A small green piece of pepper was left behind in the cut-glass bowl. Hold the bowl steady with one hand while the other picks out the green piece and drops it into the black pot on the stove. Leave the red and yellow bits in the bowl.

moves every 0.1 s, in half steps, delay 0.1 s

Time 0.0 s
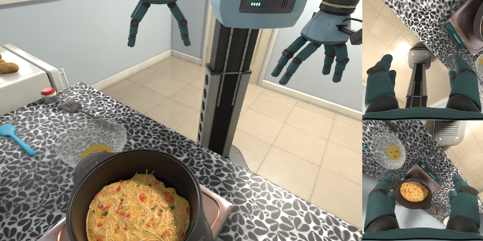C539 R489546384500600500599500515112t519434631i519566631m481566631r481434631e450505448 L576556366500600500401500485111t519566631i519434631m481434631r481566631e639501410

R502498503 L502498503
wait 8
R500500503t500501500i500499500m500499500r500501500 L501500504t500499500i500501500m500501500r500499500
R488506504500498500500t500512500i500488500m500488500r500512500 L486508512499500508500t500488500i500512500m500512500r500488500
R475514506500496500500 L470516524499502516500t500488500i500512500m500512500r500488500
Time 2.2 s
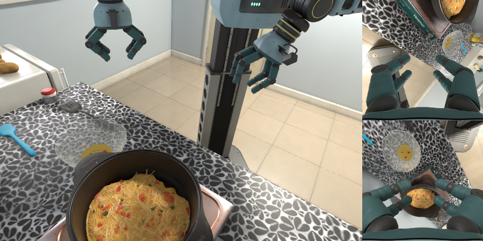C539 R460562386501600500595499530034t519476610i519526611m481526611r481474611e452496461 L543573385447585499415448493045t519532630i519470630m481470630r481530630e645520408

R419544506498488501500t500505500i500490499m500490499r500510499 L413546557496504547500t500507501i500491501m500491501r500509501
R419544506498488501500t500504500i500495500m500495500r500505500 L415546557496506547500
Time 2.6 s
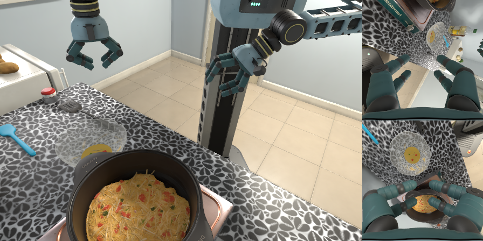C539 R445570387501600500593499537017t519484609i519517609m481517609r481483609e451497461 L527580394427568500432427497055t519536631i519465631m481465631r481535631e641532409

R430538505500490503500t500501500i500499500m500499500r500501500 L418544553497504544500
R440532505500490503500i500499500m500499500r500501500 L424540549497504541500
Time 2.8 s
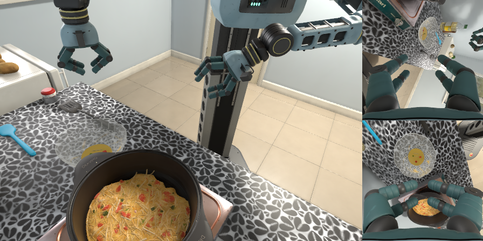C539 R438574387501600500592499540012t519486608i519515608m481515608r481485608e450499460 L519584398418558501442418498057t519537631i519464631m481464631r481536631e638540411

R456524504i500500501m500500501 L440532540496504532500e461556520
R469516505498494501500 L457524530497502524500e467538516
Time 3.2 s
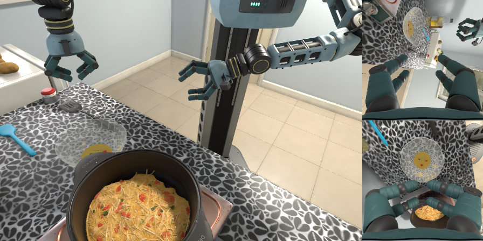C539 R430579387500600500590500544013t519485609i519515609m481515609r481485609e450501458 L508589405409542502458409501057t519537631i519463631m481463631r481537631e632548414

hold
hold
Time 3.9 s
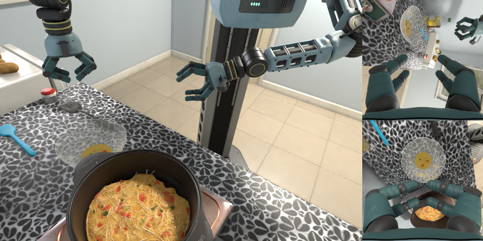C539 R429579387500600499590500544013t519485609i519515609m481515609r481486609e450500458 L508590405409541502459409501057t519537631i519463631m481463631r481537631e632548414

L503498505
hold
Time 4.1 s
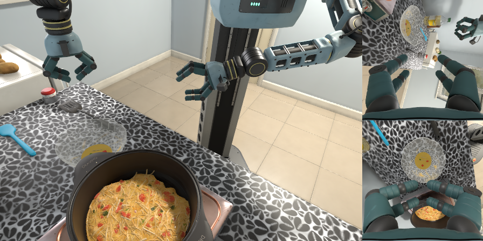C539 R429579388500600499590500544013t519485609i519515609m481515609r481486609e450500458 L508590405409541502459409501057t519537631i519463631m481463631r481537631e632548414

hold
hold
R502502503e497512500 L502500503
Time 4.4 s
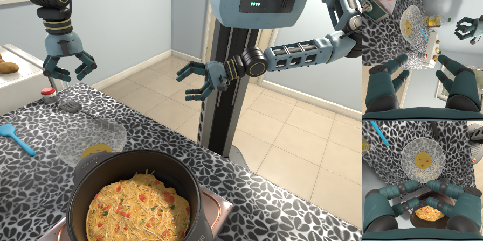C539 R429579388500600499590500544013t519485609i519515609m481515609r481486609e450500458 L508590405409541502459409501057t519537631i519463631m481463631r481537631e632548414

R502510503e497520500 L502508503e497510500
R502522503e498532497 L502522503e497522500
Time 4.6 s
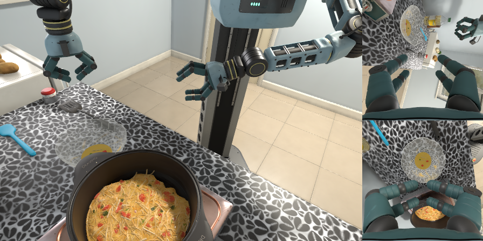C539 R430579388500600499590500544013t519485609i519515609m481515609r481486609e450501459 L508590405409541502459409501057t519537631i519463631m481463631r481537631e632549414

R501536502e499542496 L502538503e497536500
R501548502e499550496 L502550503e496548501
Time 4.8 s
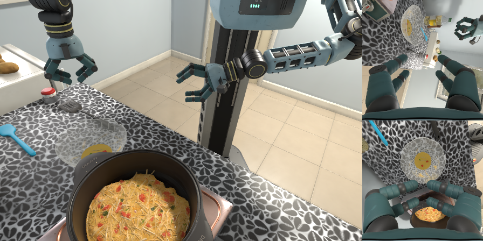C539 R430582388500600499590500544013t519485609i519515609m481515609r481486609e450505459 L508593405409541502459409501057t519537631i519463631m481463631r481537631e632552414

R501558502e498554494 L502558503e496552501
R502556503e499554496 L502556503e496552501
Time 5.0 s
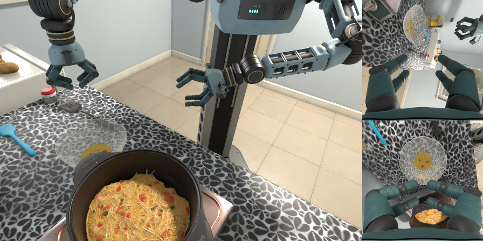C539 R429588387500600499590500544013t519485609i519515609m481515609r481486609e450509458 L508598405409541502459409501057t519537631i519463631m481463631r481537631e632556414

R502554503e499554496 L502556503e496552501
R502550503e499554496 L501552502e496552501
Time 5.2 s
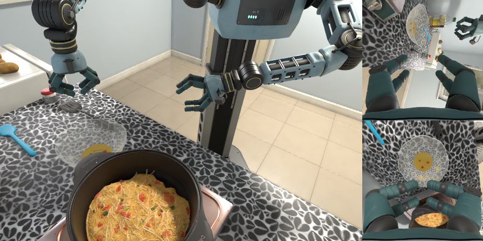C539 R429593387500600499590500544013t519485609i519515609m481515609r481486609e450514458 L508604405409541502459409501057t519537631i519463631m481463631r481537631e632561414

R502548503e499554496 L501548502e497550500
R502548503e500554497 L501548502e497550500
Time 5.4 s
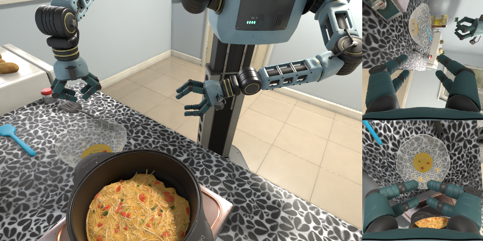C539 R429597388500600499590500544013t519485609i519515609m481515609r481486609e450518458 L508608405409541502459409501057t519537631i519463631m481463631r481537631e632566414

R502548503e499556498 L502548503e497550500
R502550503e499554496 L501550504e497550500
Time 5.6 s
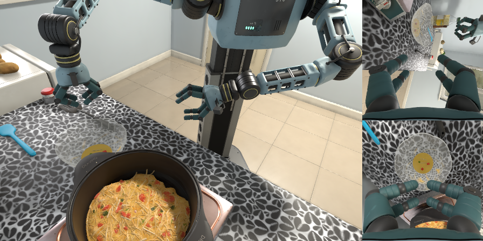C539 R429602388500600499590500544013t519485609i519515609m481515609r481486609e450523458 L508613405409541502459409501057t519537631i519463631m481463631r481537631e632570414

R501548502e499554496 L501550504e497552500
R501550502e499556496 L502552503e497554500
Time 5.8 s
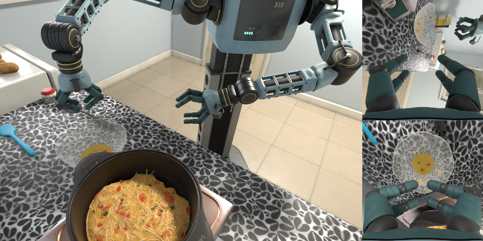C539 R430606388500600499590500544013t519485609i519515609m481515609r481486609e450527458 L508617405409541502459409501057t519537631i519463631m481463631r481537631e632574414

R501550502e499558498 L502552503e497554500
R502552503e499558498 L502552503e497554500
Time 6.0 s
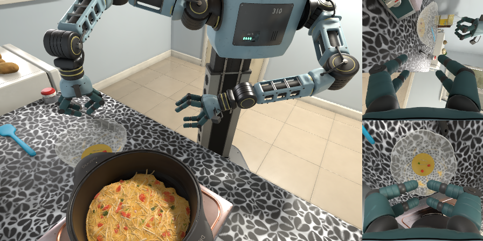C539 R429611388500600499590500544013t519485609i519515609m481515609r481486609e450532458 L508622405409541502459409501057t519537631i519463631m481463631r481537631e632579414

R502552503e499556498 L502552503e497554500
R502550503e500556497 L501550502e497552500
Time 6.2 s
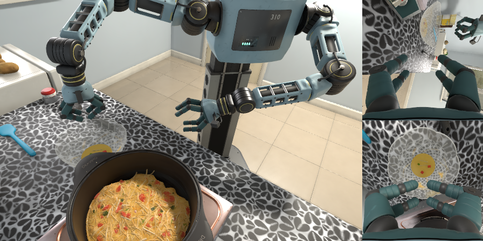C539 R429616388500600499590500544013t519485609i519515609m481515609r481486609e450537458 L508627406409541502459409501057t519537631i519463631m481463631r481537631e632584414

R502542503e499554498 L501542502e499550498
R501530502e500544500 L501530502e499540498
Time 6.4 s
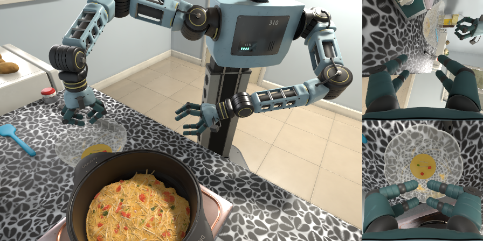C539 R430620388500600500590500544013t519485609i519515609m481515609r481486609e450541458 L508631405409541502459409501057t519537631i519463631m481463631r481537631e632589414

Le499524498
hold
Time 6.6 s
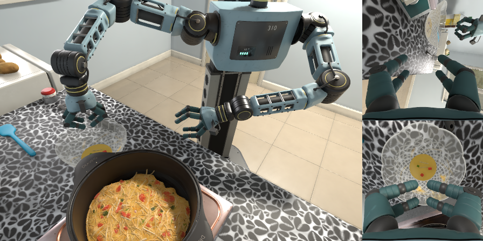C539 R429622388500600499590500544013t519485609i519515609m481515609r481486609e450544459 L508633405409541502459409501057t519537631i519463631m481463631r481537631e632591414

R502500503
hold
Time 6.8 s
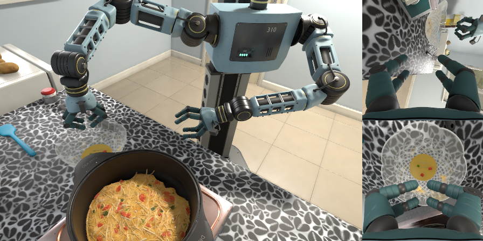C539 R429622388500600499590500544013t519485609i519515609m481515609r481486609e450544459 L508633405409541502459409501057t519537631i519463631m481463631r481537631e632592414

hold
hold
R502522503
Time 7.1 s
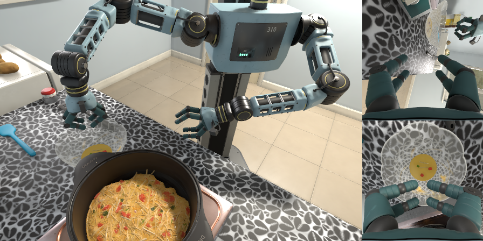C539 R429622388500600499590500544013t519485609i519515609m481515609r481486609e450544459 L508633405409541502459409501057t519537631i519463631m481463631r481537631e632592414

R504546502
R504576502502502499500
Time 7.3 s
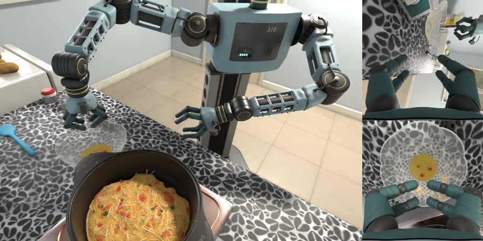C539 R430625388500600499590500544013t519485609i519515609m481515609r481486609e450545458 L508633405409541502459409501057t519537631i519463631m481463631r481537631e632592414

R504596502
R507600503
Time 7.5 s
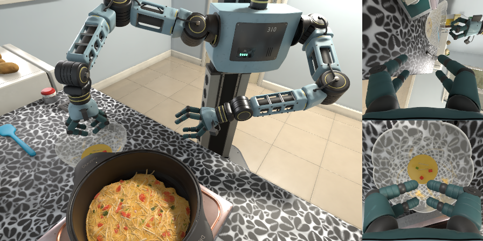C539 R430633388501600500590499544013t519485609i519515609m481515609r481486609e449548455 L508633405409541502459409501057t519537631i519463631m481463631r481537631e632592414

R512596506
R518580512500500503500
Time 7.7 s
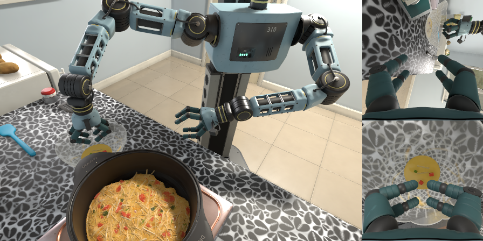C539 R430642388501600501590499544013t519485609i519515609m481515609r481486609e449551453 L508633405409541502459409501057t519537631i519463631m481463631r481537631e632592414

R525566514
R530546515
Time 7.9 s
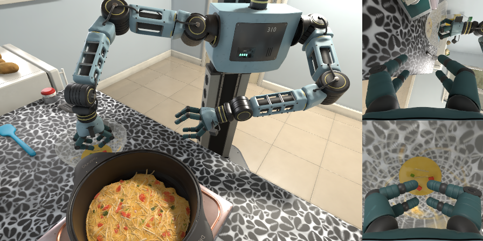C539 R432649389500600501590500544013t519485609i519515609m481515609r481486609e448552452 L508633405409541502459409501057t519537631i519463631m481463631r481537631e632592414

R534530517
R535514519
